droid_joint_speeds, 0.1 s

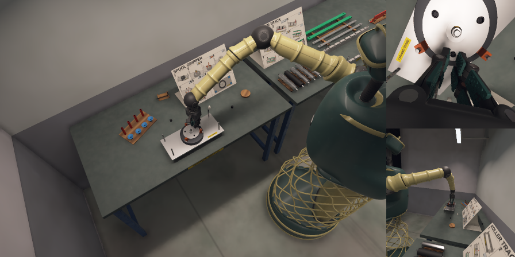R joints 112 -2 47 75 -53 -59 -21, 816 163 961, 1 -1 -100, 98 -20 1, 14. Torso joints 708. Base. Camera 266 916 2289, 34 -44 -83, -88 -47 -11

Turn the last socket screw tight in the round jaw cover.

[-0.17, 0.10, 0.28, -0.10, -0.30, -0.21, -1.90, 0.87, -0.008, 0.000, 0.000, 0.00]
